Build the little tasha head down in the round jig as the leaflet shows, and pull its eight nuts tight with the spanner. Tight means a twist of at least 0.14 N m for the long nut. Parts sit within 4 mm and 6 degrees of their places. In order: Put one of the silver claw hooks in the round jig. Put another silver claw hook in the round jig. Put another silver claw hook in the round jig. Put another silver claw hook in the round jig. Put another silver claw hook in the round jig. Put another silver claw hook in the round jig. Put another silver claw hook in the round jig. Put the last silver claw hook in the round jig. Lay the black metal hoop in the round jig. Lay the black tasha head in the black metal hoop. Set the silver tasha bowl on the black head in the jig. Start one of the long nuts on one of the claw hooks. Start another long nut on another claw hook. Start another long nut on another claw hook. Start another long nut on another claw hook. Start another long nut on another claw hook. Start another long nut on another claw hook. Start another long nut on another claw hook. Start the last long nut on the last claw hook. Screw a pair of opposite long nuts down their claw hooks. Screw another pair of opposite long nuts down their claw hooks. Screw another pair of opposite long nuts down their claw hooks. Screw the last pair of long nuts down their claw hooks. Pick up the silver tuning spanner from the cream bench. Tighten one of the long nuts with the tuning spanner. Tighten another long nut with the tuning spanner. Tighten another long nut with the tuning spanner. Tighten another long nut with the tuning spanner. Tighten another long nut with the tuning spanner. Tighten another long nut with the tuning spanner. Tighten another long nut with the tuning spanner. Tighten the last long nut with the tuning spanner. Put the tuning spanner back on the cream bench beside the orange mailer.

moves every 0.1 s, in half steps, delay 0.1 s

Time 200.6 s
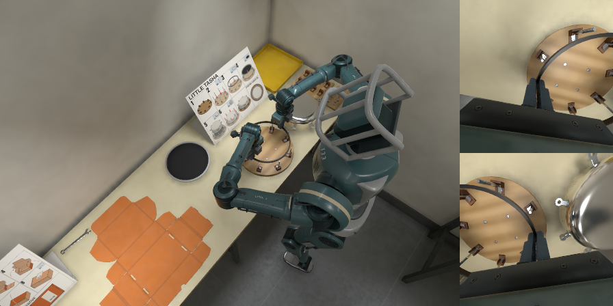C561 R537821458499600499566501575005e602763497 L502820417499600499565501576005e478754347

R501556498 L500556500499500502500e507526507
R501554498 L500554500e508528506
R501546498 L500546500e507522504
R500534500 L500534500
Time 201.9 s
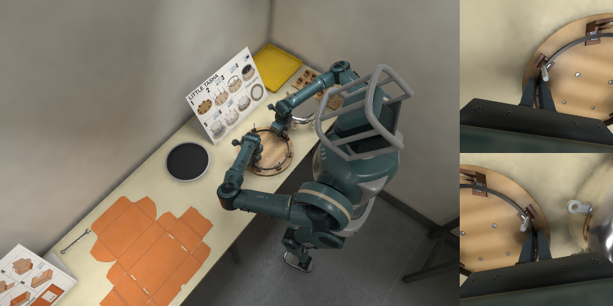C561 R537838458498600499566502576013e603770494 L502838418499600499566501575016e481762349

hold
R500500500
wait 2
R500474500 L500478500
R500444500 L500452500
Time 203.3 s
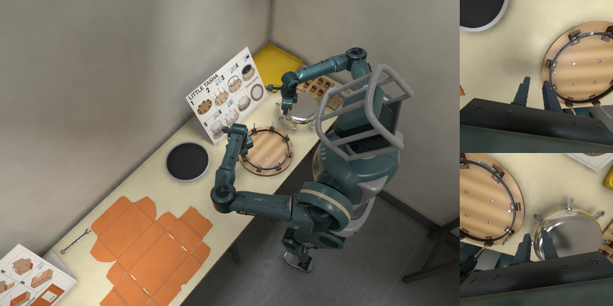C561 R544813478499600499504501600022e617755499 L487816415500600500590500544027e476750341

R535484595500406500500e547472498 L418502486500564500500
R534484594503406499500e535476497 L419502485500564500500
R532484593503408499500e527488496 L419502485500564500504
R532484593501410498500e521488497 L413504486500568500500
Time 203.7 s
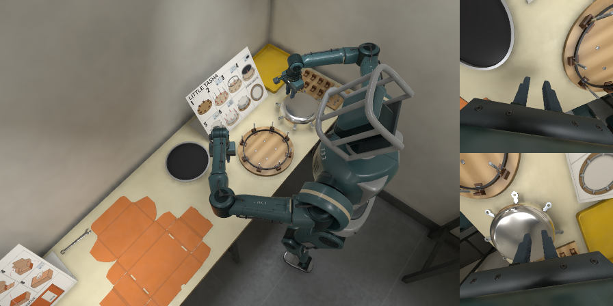C561 R551809499499600500438500578022e627749499 L469816412500600500600500497027e475749338

R532486586501414498500 L413512486500570500500
R524488566500434500500 L420530488500564500500
R514492540500458500500 L434548487500554500500
R506496521501478498500 L456564490500536500500
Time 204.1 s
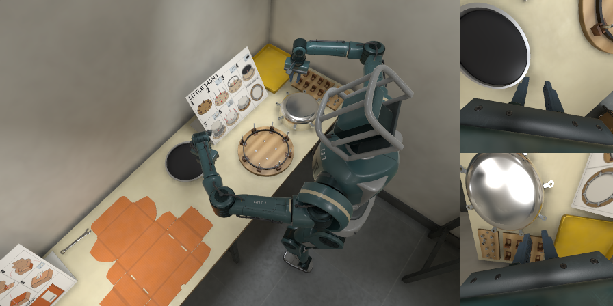C561 R557806517500600500404500529022e631747498 L450819409500600500586500449031e476751339

L479568496502518501500e508528520
R500500500502500501500 L493556500
L500538500
L502518501
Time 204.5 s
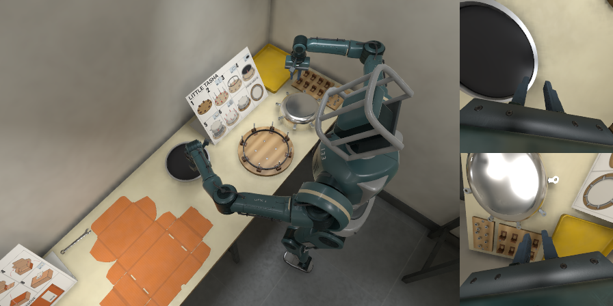C561 R558805520500600500402500520022e631747498 L443832408501600501576500435031e478757344

L500506500
hold
hold
L501512506500502500500
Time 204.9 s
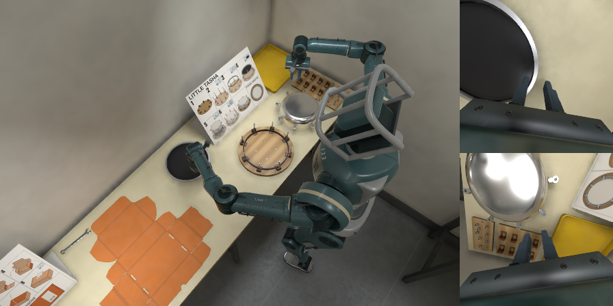C561 R558805520500600501402500520022e631747498 L443835408500600501576500435031e478759344

L501526510
L500532507
L501528503499500502500
L499516502
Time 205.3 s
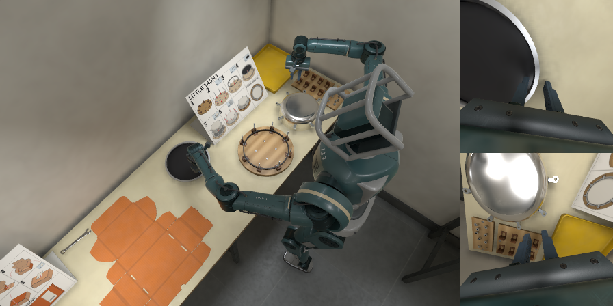C561 R558805520500600501402500520022e631747498 L444840409500600500575500434031e480761347

L500506500500500500470
hold
hold
hold
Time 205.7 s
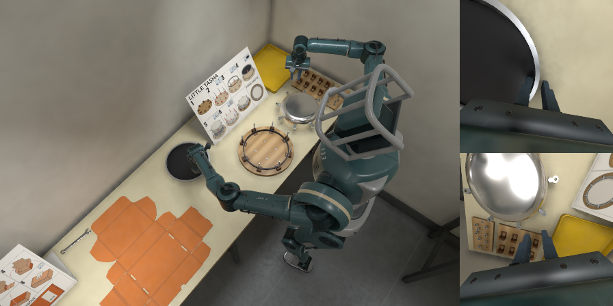C561 R558805520500600501402500520022e631747498 L443842409500600500575500434017e480763348

hold
hold
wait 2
L500478500
L500454500
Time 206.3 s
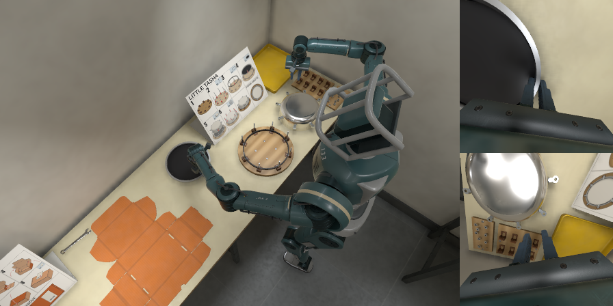C561 R558805520500600501402500520022e631747498 L444841409500600500575500434011e480763348

L499430502
L499414502
L499406502e487450484
L505412496e488450478
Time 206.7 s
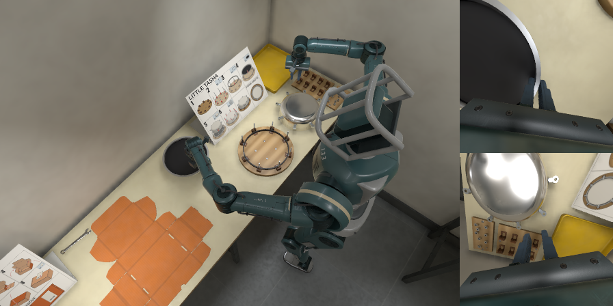C561 R558805520500600501402500520022e631747498 L443825409500600500575500434011e478756344

L523424479e487456455
L545442460e486466433
L564466444e490478417
L577488434e496488408
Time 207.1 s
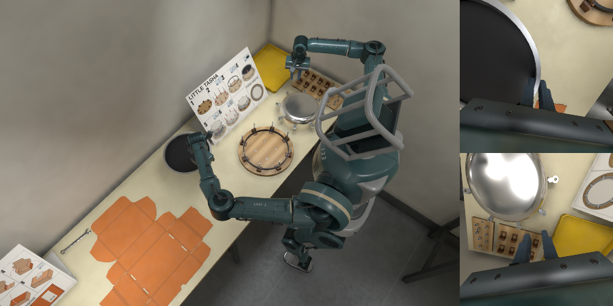C561 R558805520500600500402500520022e631747498 L451810403499600500575501434011e475746334

L584500431
L586500435
L595502448
L601502466
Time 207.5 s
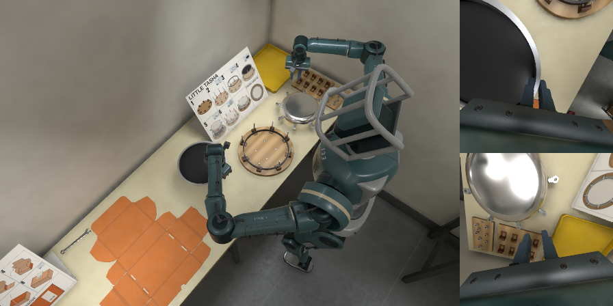C561 R558805520500600500402500520022e631747498 L469809389499600500576501434011e475744315

L606500489500500500500e501498491
L608500511e496498521
L605502533e492506555
L601502547e493508577
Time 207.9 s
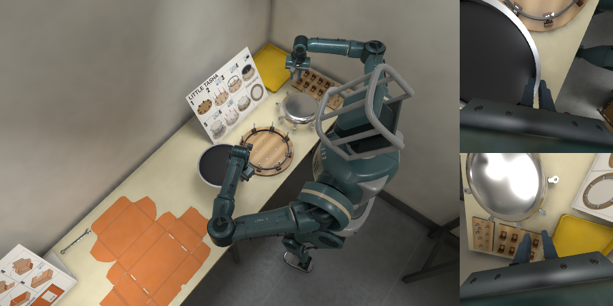C561 R558805520500600501402500520022e631746498 L493809388499600500576501435011e475744313

L594500557e498506594
L590500564e503508600
L588500566e511506603
L588500566
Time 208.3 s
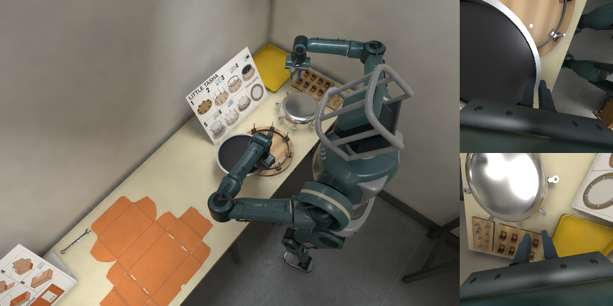C561 R558805520500600501402500520022e631747498 L513809400500600499576500434011e475746333

L590498564
L588500563
L578504556
L561508545
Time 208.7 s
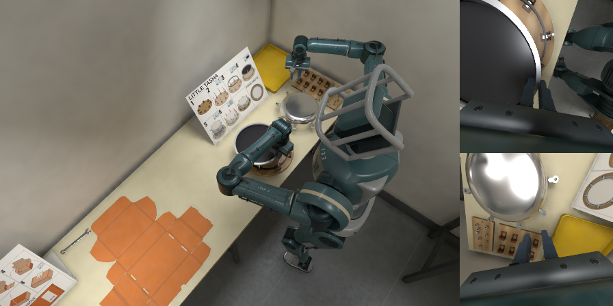C561 R558805520500600501402500520022e631747498 L533810414499600499575500434011e481748357

L538516530
L519520515
R498500499 L507514504
hold
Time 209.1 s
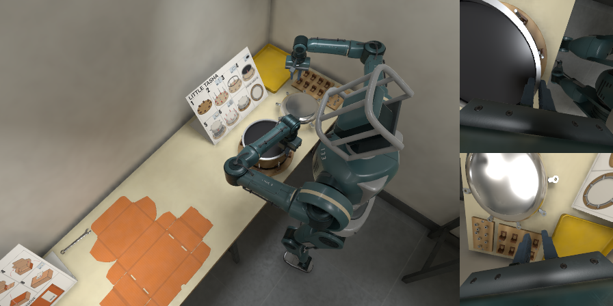C561 R558805520500600501402500520022e631747498 L540813420500600500575500434011e487751367

hold
hold
L500514500505500503500
L502530501506500506500
L502542501504500505500
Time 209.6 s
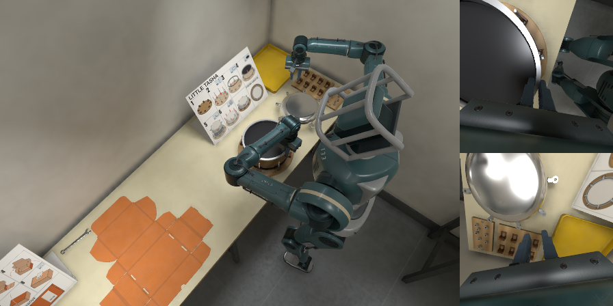C561 R558805520500600501402500520022e631747498 L540814420499600501575502434011e487752367

L500550500
L498556499
L500556500
L500548500
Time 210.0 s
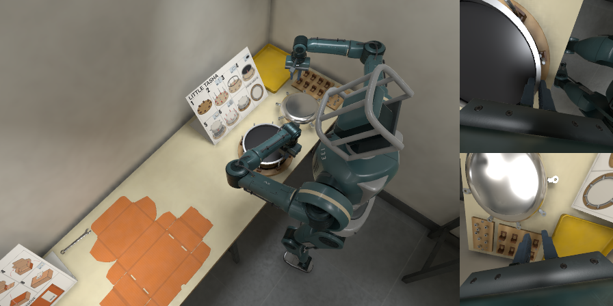C561 R558805520500600501402500520022e631747498 L540825420497600503575504434011e488757367

L500536500e504512501
L500526500
L500520500
L500512500
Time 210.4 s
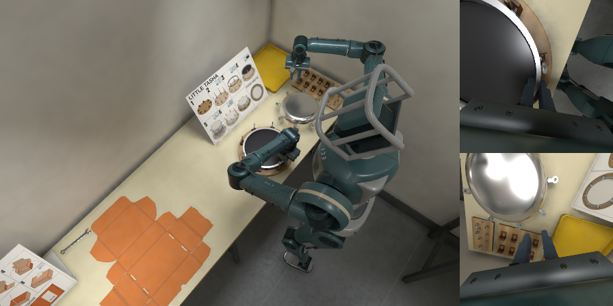C561 R558805520500600501402500520022e631747498 L540834420497600503575504434011e489761368

hold
hold
L500500500500500500512
hold
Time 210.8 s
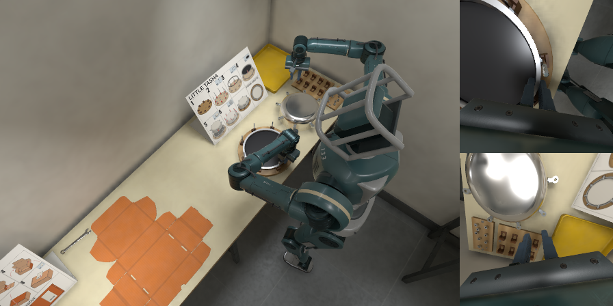C561 R558805520500600501402500520022e631747498 L540836420497600503575504434011e490762367

hold
hold
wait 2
L500478500
L500454500
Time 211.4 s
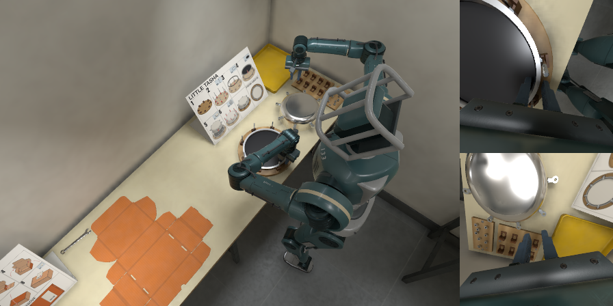C561 R558805520500600501402500520022e631747498 L540836420497600503575504434023e490762367

L500430500
L498416503500498500500
L490418522500484500500
L482428546499466497500
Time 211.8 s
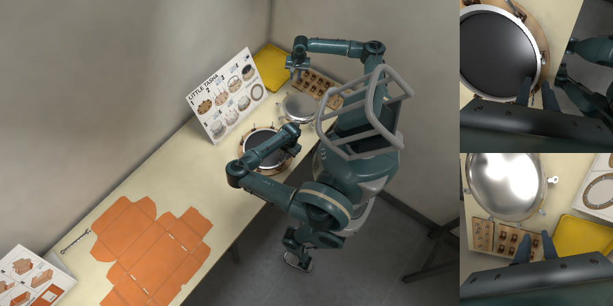C561 R558805520500600501402500520022e631747498 L540821420497600503576504435023e488755367

L472446568498450496500e514474526
L464464584498438496500e523484534
L466474581498440496500e528490538
L472480568498450496500e525492531
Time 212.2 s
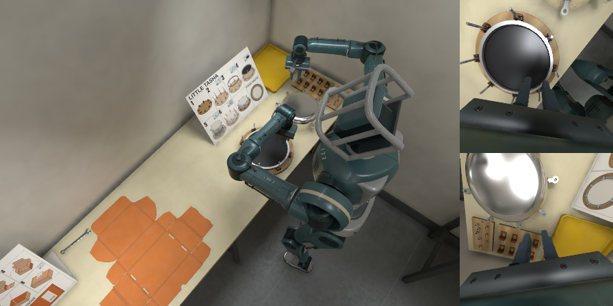C561 R558805520500600501402500520022e631747498 L534809434498600501594502466023e491750373

L480484549500464500500
L487490530500478500500
L493496514500490500500
hold
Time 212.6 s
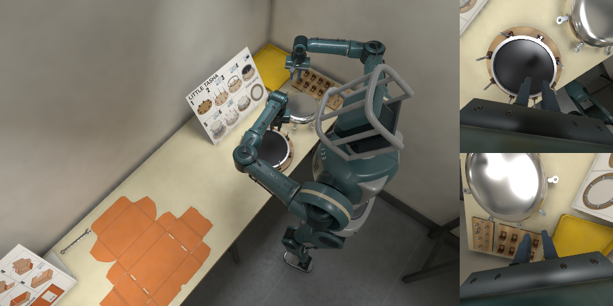C561 R558805520500600501402500520022e631747498 L530805446500600499600500494023e495748379

hold
hold
B500500496
B500500483
B500500465
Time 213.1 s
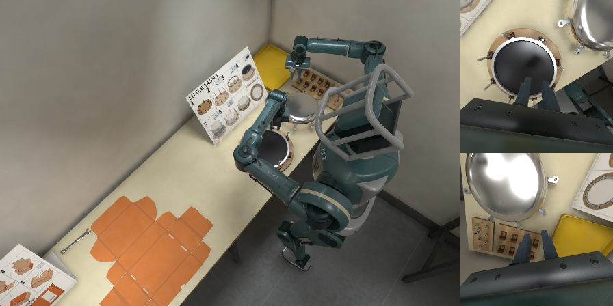C561 R559805520500600501402500520022e631747498 L530805446500600500600500495023e496748379

B500500450
B500499442
B501499438
B501500442
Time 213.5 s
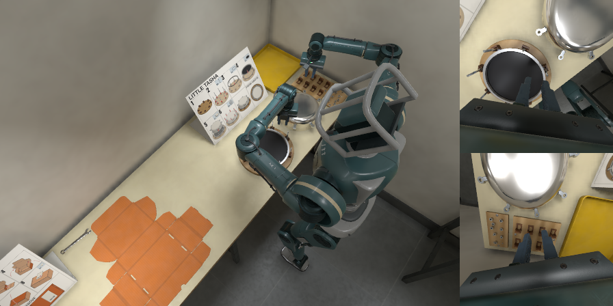C561 R580805523500600501406500534022e649747491 L541805454500600500598500481023e498748393

B500500451
B500500465
L500500500 B500500482
hold
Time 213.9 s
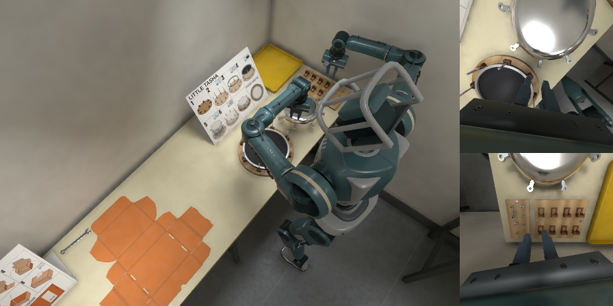C561 R604805524500600501412500547022e667747482 L555805461500600500594500466023e503748407

hold
R500500500
hold
hold
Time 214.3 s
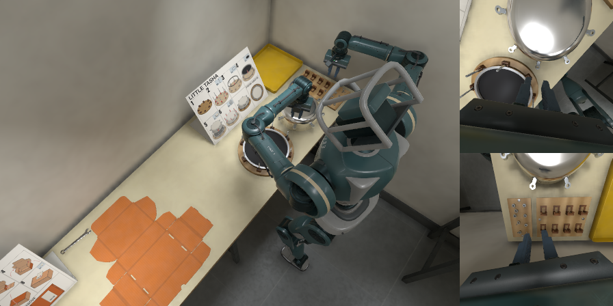C561 R605805524500600501412500548022e668747481 L556805462500600500594500466023e503748408

hold
R479504496500496500500 L500522500500498500506
R454510494500492500505 L499546502500496500509
R427518490500488500500 L499560502501496498500
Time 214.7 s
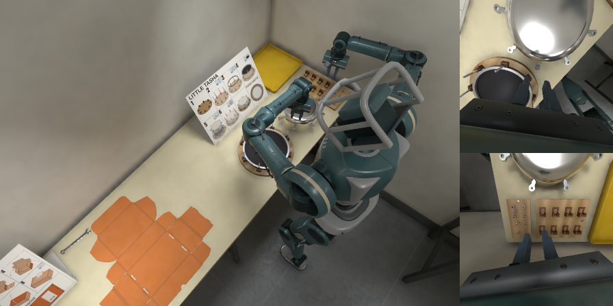C561 R602806523500600501411500546022e667747482 L556808462500600500594500467031e503749408

R408524487499484502507 L497562501
R402526485499484502500 L498552499502498501500
R409530485500486500500 L500536500
R435540490500488500500 L502518501
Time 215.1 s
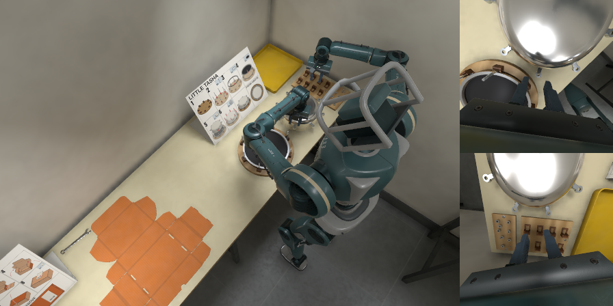C561 R582811520500600500407500536030e653751487 L556820462500600500595500469032e504756407

R460548495499492502500 L500506500
R482542498
R496532499
R500518500
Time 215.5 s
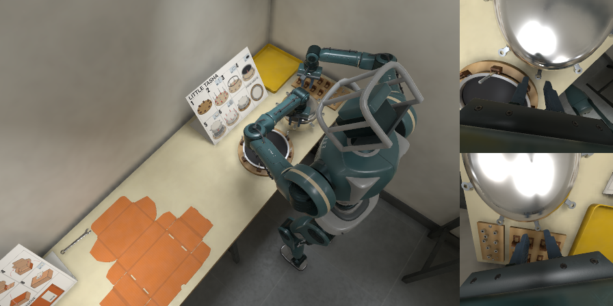C561 R574820519499600499405500531030e644756489 L556822462500600501595500469032e505757407

hold
hold
hold
R499512502 L503512499
R499526502e494502501 L504524501498500499500
